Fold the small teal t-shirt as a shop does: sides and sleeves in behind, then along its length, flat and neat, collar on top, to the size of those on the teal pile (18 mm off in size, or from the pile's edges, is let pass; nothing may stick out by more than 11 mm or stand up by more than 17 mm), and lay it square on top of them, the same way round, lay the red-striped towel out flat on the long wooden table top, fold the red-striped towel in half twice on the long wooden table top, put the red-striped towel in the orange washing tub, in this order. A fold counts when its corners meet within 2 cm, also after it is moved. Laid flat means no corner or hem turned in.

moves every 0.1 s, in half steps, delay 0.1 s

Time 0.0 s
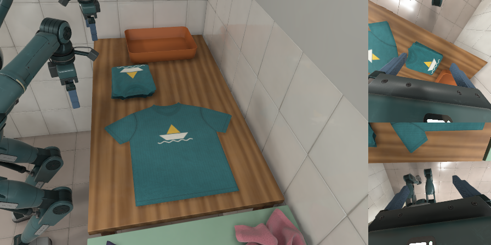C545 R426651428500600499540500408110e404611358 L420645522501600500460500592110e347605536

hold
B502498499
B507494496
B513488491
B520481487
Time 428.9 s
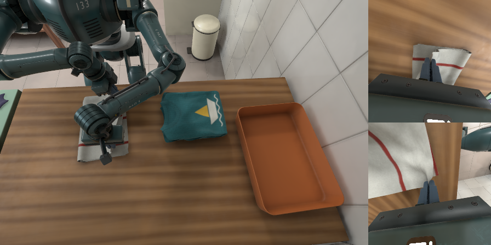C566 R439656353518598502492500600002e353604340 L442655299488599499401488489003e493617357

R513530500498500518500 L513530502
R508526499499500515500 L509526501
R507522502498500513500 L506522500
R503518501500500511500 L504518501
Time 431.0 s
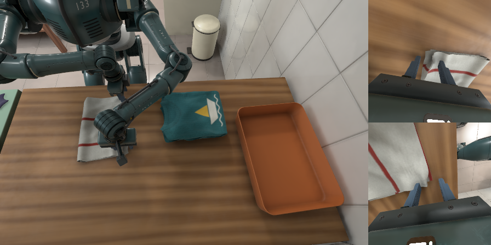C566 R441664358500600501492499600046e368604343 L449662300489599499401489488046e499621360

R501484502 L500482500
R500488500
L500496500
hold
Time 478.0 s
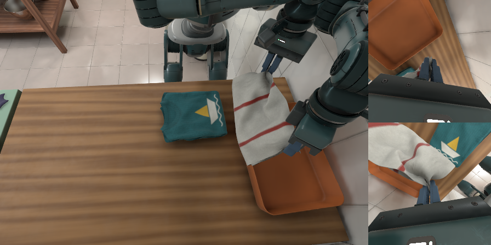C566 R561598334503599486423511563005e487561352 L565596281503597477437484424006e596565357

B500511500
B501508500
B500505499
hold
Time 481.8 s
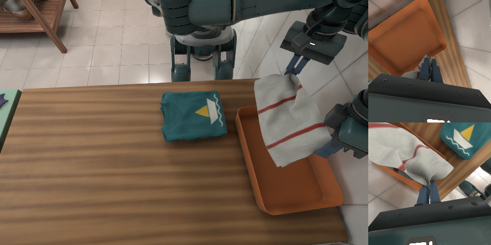C566 R576598333504599487419511558005e501561346 L583596280505597477441484421006e610565358

hold
hold
hold
hold
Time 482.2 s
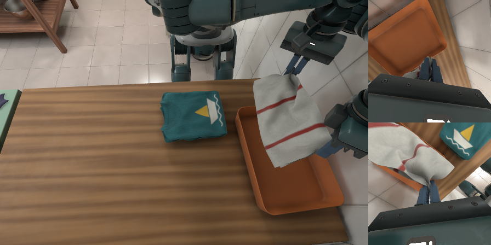C566 R576598333504599487419511558005e501561346 L583596280505597477441484421006e610565358

hold
hold
hold
hold
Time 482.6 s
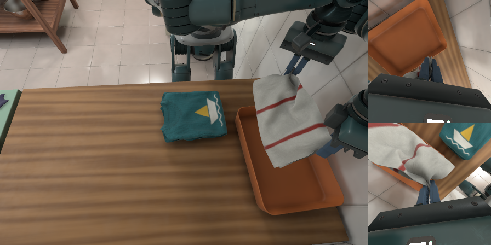C566 R576598333504599487419511558005e501561346 L583596280505597477441484421006e610565358

hold
hold
hold
hold
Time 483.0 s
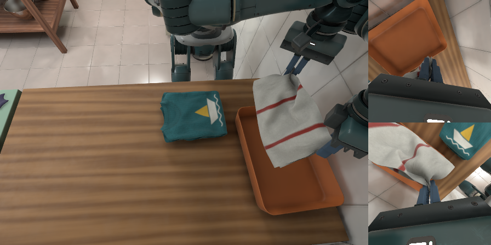C566 R576598333504599487419511558005e501561346 L583596280505597477441484421006e610565358

hold
hold
hold
Le502484506
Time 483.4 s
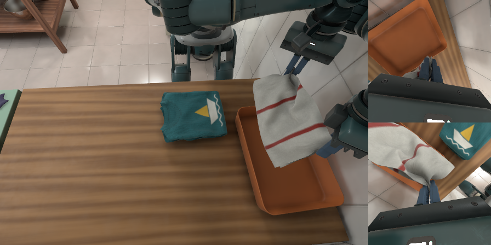C566 R576598333504599487419511558005e501561346 L583596280505597477441484421006e610565358

Le500476506
Le498476507
Le498480507
R501504496 L501504496
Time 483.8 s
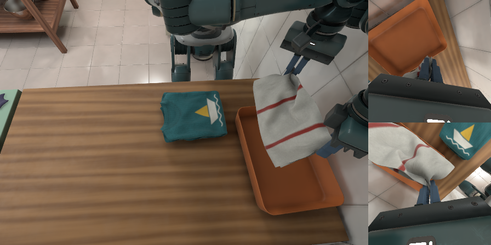C566 R576598333504599487419511558005e501561346 L583596280505597477441484421006e610562359

R501510491 L499510492
R500516487 L498518488
R499518485499500498500 L499518485e483504495
R499520485 L499520485e483502495
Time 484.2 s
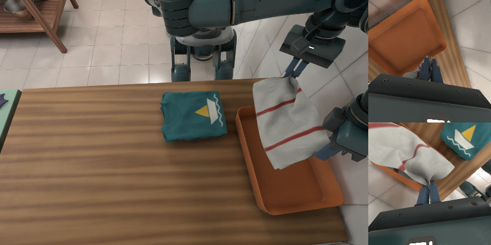C566 R576600331503599487419511558005e501562346 L583598278505597477441484421006e608562359

R501522485 L499520485e483504493
R501524485497500499500 L499524485e481508490
R501526485 L501526485499500498500e482512492
R501528485 L499528485
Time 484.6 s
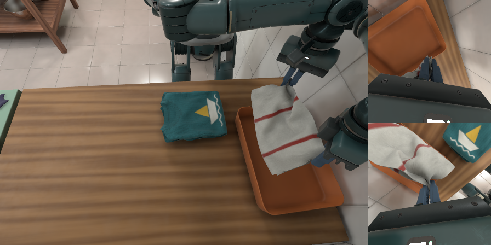C566 R576604328504599486419512558005e501564345 L583603275505597477441484421006e604563358

R501530485 L499530485
R502532487497502499500 L500532487
R501534491 L501534491
R500536494 L502536493
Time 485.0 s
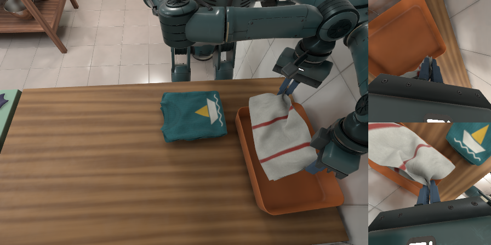C566 R576611325505599485420513558005e500568344 L583609272506597477441485421006e601566356

R501538496499500498500 L501538496501500497500
R501540496 L501540497
R501540496499500496500 L501540497501500497500
R501540497 L501542497
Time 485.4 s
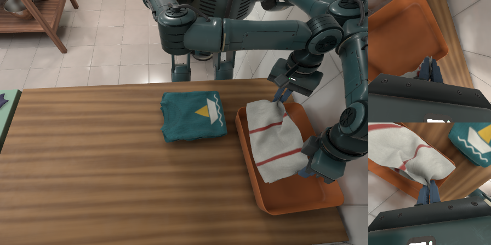C566 R577619324506599484420514558005e499572343 L583617271507597478440486421006e601571355

R502538499 L501538497502500499500
R502534499499500498500 L501534497501500497500
R504532499501500496500 L501530497
R506528498 L504528501501498497500
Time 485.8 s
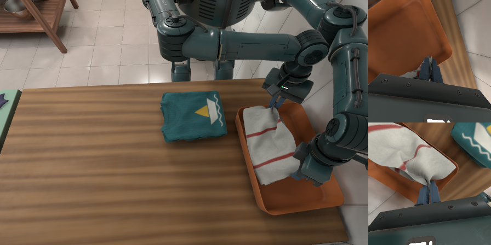C566 R577627323508598483420516558005e498576342 L583625271508597479440488421006e600575354

R510526499499498496500 L511526500501498497500
R515522501499498496500 L515522501
R516518503 L518520502499500496500
R518516502501500497500 L518518502
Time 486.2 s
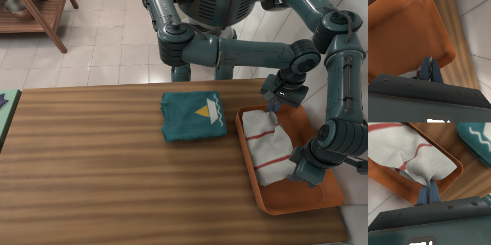C566 R579632323511598483420518557005e498579341 L585631271510597479441489420006e601578354

R518514502 L518516502501500497500
R515514501499500498500 L515512501
R513510502499500498500 L515508501
R509506501 L509504501499498498500
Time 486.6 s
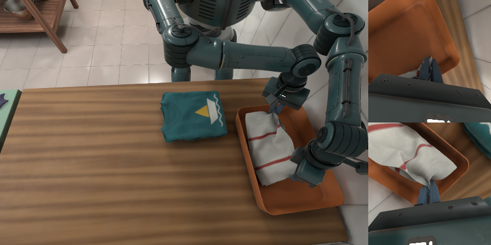C566 R582636324512598484420519557005e501581342 L589634271512597480441490420006e604579354

L504502501
hold
hold
hold
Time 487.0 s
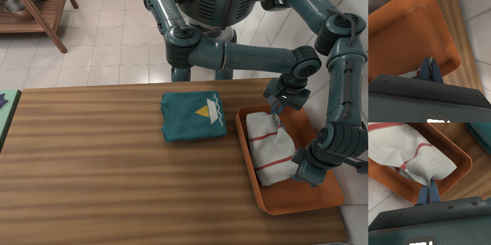C566 R584636324512598484420519557005e502582342 L590635271513597479441491420006e605579354

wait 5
R504504501 L504504501
R509508501499500498500 L509508501
R513512502 L513512502501500497500
R515514501501500496500 L515514501
R518516502 L515516501501500497500
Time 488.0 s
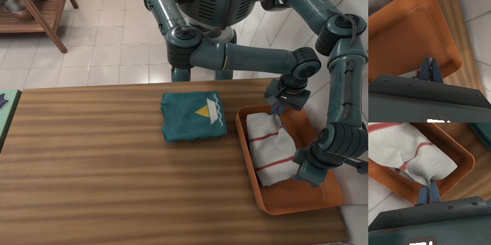C566 R585638324513598484421520557005e503583343 L592636271513597480441491420006e605580354

R518516502501498496500 L518518502499500496500
R520518501 L520518501499500496500
R520518501501500496500 L522518501
R522520501501500496500 L522520501501500497500
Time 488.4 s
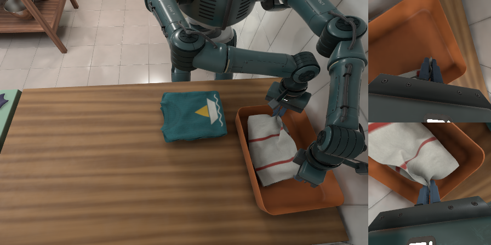C566 R589641324516597484421522557005e506585343 L595640271516597479441492420006e608581355

R522522501501500496500 L522522503501498496500
R522524501499500496500 L522522503501498496500
R522522503499500496500 L522522503501500496500e504502501
R522522503501500496500 L520522501501500496500
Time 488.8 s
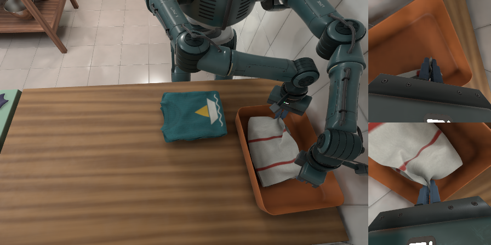C566 R593646325519597485421524557005e509588345 L600645272518596480441494419006e609584355

R520522503501498496500 L520522501
R520522501501498496500 L520524501501500496500
R519522500501500496500 L520522501501498496500
R517524500501500496500 L515522501501498496500
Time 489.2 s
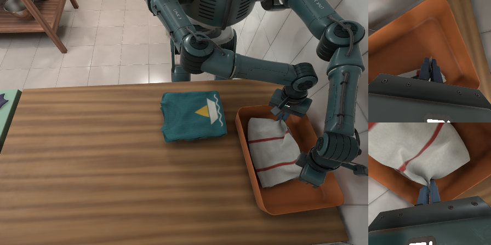C566 R598650325521597485421526556005e512591346 L604649272521596480441496419006e610585355

R515522501499500496500 L517522500
R515520501499500496500 L515520501499500496500
R516518503501500496500 L516518503
R513516502 L513518502501500496500
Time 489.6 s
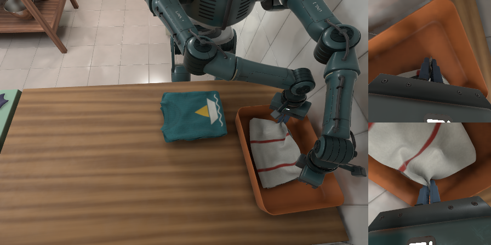C566 R601655325524596485422528556005e515594348 L608654272523595481442498419006e610588355

R511516500499498498500 L511516502
R511514500499498498500 L509514501
R509512501 L509510501
R504506501499500498500 L504506501499500498500
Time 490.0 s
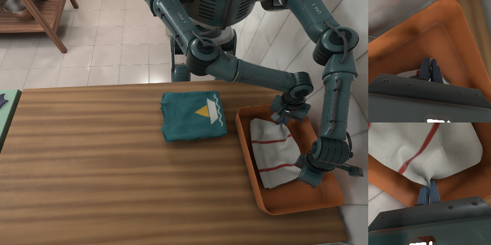C566 R604659325526596485422529555005e517597349 L610657273525595481442499419006e611590355

L502502499
hold
hold
hold
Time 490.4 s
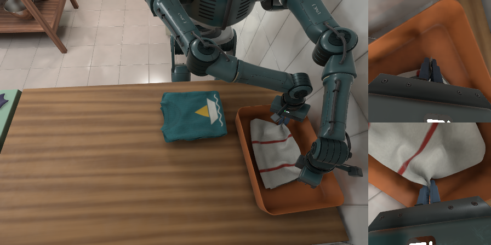C566 R604659326527595485422530555005e517597349 L611658273526595480442499419006e611590355

R502502499502500499500 L502504499502498499500
R504506499 L503506501
R506508500502500499500 L503508501
R507510502502500499500 L506508500502500499500
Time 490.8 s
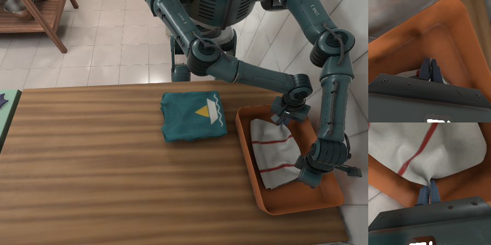C566 R605660325527595486422530556005e517598350 L611659273526595482443500418006e610591355

R506510500504502499500 L508510499
R506510500 L506510500
R506508500503500501500 L504508501
R505506502503500501500 L504506501502498499500
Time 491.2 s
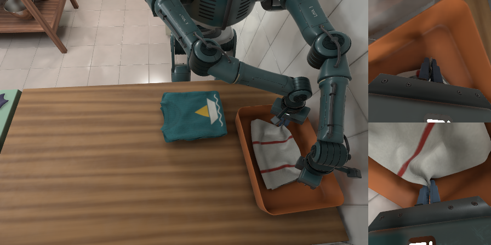C566 R606662325527596488423529557005e519599351 L613661273526595482443501418006e608593355

R502504499502500499500 L503504501
L500502500
hold
hold
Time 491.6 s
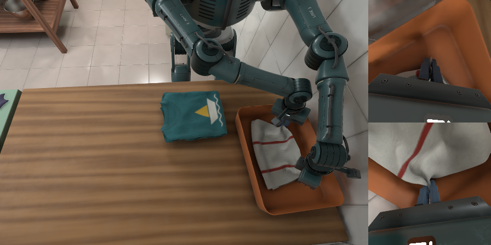C566 R607663325527596489423528557005e520600352 L613662273527595483443502418006e607594355

hold
R500500500500500500509 L500500500500500500508
R500500500500500500510 L500500500500500500510
R500500500500500500504 L500500500500502500503
L500500500500502500497
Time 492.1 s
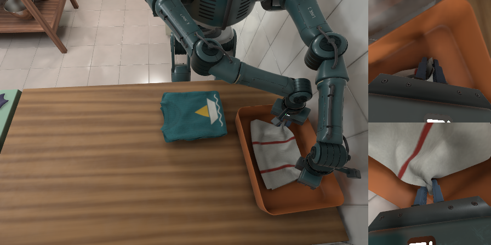C566 R607663325527596489423528557015e520600352 L613662273527595483443502418015e607594355

R500498500
R500498500500500500508 L500498500500500500507
hold
R498500501498500501506 L500500500497500499505
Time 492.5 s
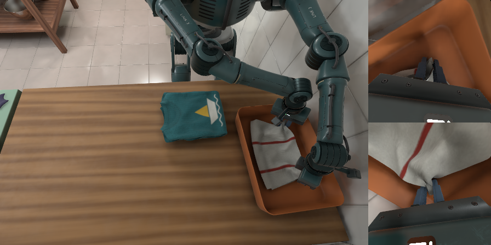C566 R607663325527596489423528557018e520600352 L613662273527595483443502418017e607594355

L500500500
R500498500500500500507 L500498500500500500507
hold
R500498500500500500508 L498500501500500500507
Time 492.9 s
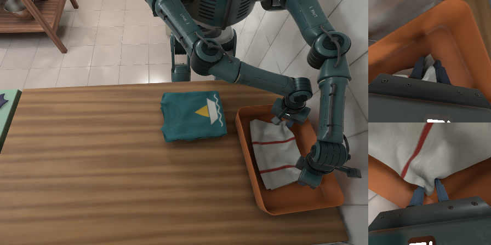C566 R607663326527596489423528557029e520599352 L613661273527595482443501418029e609593355

R500498500
R500498500500500500507 L502498499500500500507
R500496500 L500498500
R500496500500500500507 L500496500500500500507
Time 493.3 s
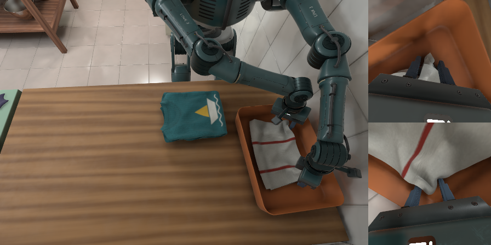C566 R607662326527596489423528557044e520599352 L613661273527595482443501418043e609593355

R500496500 L500496500
R500496500500500500507 L500496500500500500508
R500496500 L500496500
R500496500 L500496500
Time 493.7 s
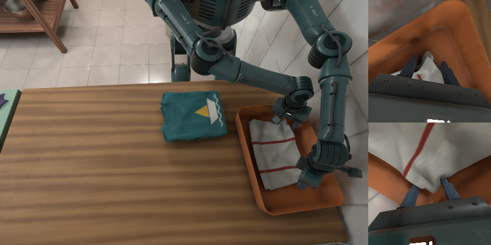C566 R607661326527596489423528557058e520599351 L613660273527595482443501418058e609593355

hold
hold
hold
R500494500 L500494500
R500486500 L500488500
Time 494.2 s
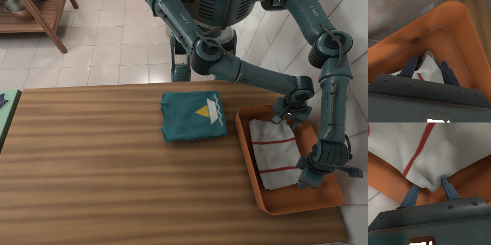C566 R607661326527596489423528557058e520598351 L613660273527595482443501418058e609592355

R500480500 L500484500
R500478500 L500484500
R500476500 L500482500
R500474500 L500482500
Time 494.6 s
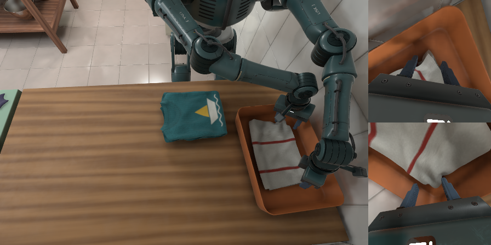C566 R607657326527596489423528557058e520597351 L613657273527595482443501418058e610591355

R500474500 L500482500
R500476500 L500484500500502500497
R500476500 L500486500504510499500
R499478503501500502500 L500490500506518498500
